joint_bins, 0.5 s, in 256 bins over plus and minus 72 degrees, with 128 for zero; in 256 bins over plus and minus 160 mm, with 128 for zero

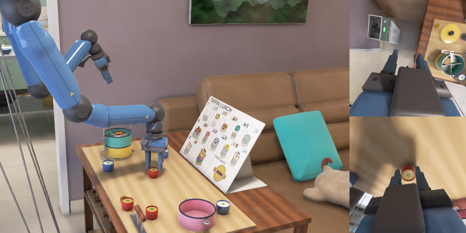R joints -12 20 65 0 -84 -42, 539 -115 852, 0 0 -100, 81 -59 0, 40. L joints 22 7 126 0 -108 -23, 484 382 1108, 41 16 -90, 2 -99 -17, 51. Torso joints 808. Base. Camera 3 -1484 1539, 39 87 -31, 91 -40 3

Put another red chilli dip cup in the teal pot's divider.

126 126 143 128 115 130 86 128 128 128 128 128 128 138 128 128 128 128
